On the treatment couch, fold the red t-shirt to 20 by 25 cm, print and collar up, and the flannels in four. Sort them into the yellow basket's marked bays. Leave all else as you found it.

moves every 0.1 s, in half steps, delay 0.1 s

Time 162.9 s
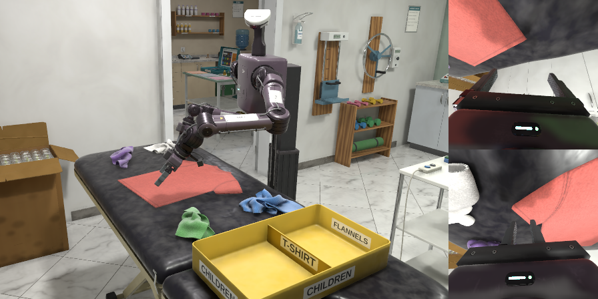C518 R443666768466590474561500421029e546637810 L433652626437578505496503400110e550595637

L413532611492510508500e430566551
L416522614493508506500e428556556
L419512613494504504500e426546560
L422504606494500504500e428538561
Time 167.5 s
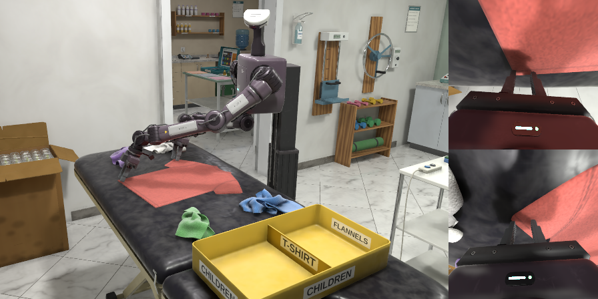C518 R437681766476595482561500420032e534639811 L381681693456588481539500408030e493610695

hold
R501498498500500500497
R501498498500500500496
R502498501500500500509
hold
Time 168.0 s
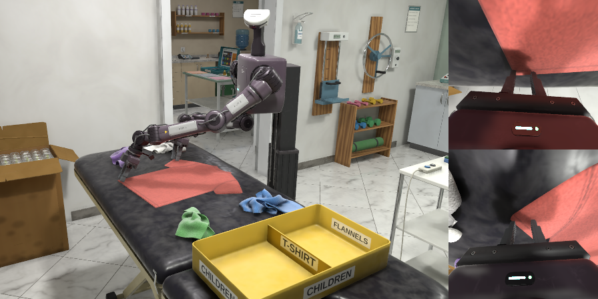C518 R437681766476595482561500420032e533639811 L381681693456588481539500408030e493610695

hold
hold
hold
hold
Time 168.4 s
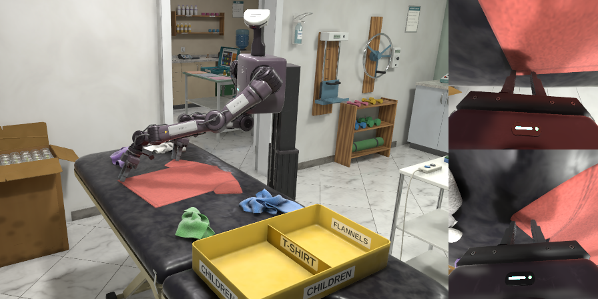C518 R437681766476595482561500420031e533639811 L381681693456588481539500408030e493610695

R502500501 L504500502
R502502501 L504502502
R502502501 L504504500
R502502501 L504504500
L504506500
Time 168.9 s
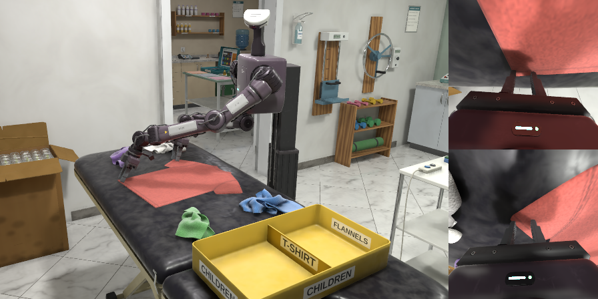C518 R437682766476595482561500420031e534639811 L381682693455587481539500408030e493609695

R502502501
R500504500
hold
hold
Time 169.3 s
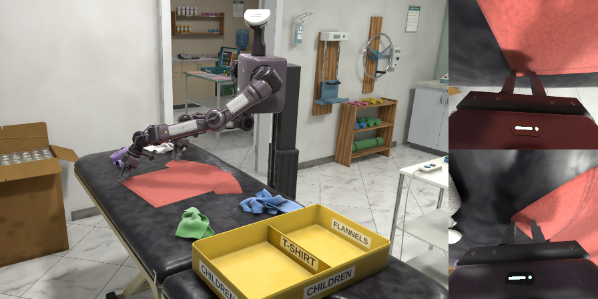C518 R437682766476595482561500420031e534639811 L381682693455587481539500408030e492609695

hold
R502504501500500500495 L504506500501500498496
hold
L504506500500500500496
hold
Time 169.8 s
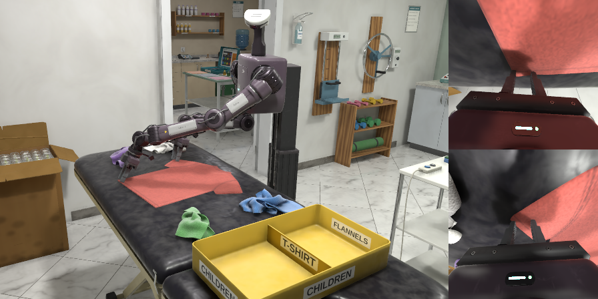C518 R437682766476595482561500420031e534639811 L381682693456587481539500408030e492608696

hold
L506506501501500498497
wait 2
L504506500500500500509
hold
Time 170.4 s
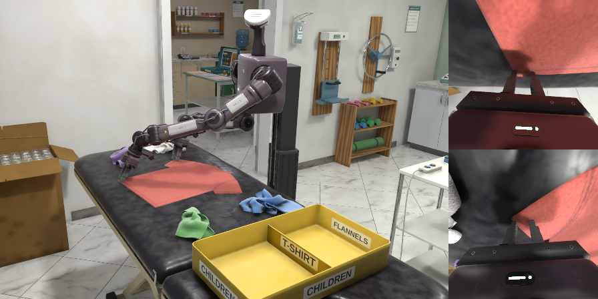C518 R437682766476595482561500420026e534639811 L381682693456587480540500408026e492608696

hold
hold
R503506499501500498495 L507508499501502498495
R503504497 L508508497
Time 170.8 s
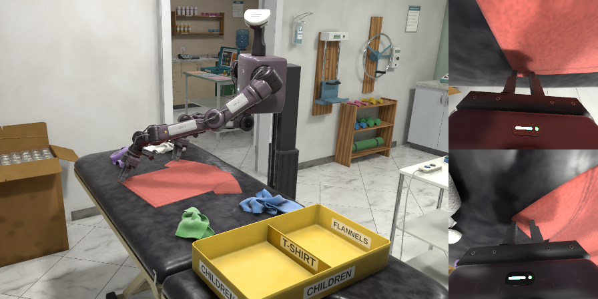C518 R437682766476595482561500420026e534639811 L381682693455587480539500408026e492608696

R503504497500500500490 L509506495501500498490
R504504495 L509508493
R506504496500500500493 L508508492500500500490
R506506496 L508508492
